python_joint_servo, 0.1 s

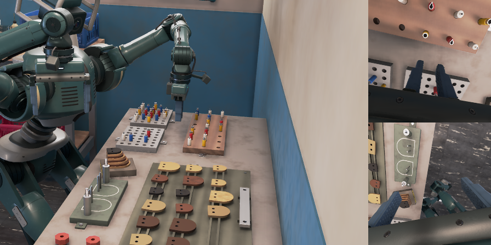R joints 151 60 -122 86 -63 114 -112, 397 -398 247, 0 0 -100, -71 -71 0, 110. L joints 127 32 -117 102 120 -80 82, 435 130 88, -1 0 -100, 38 -92 0, 24. Torso joints 257. Base. Camera 1211 -1290 640, -44 83 -33, 88 48 4
right.servo_j([2.631, 1.048, -2.132, 1.504, -1.107, 1.992, -1.950])
right.gripper.move(0.110)
left.servo_j([2.224, 0.556, -2.045, 1.775, 2.103, -1.394, 1.430])
left.gripper.move(0.024)
torso.move(0.257)
base.move(0.000, 0.000, 0.000)

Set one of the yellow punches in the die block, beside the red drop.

left.servo_j([2.194, 0.588, -2.059, 1.701, 2.072, -1.419, 1.340])
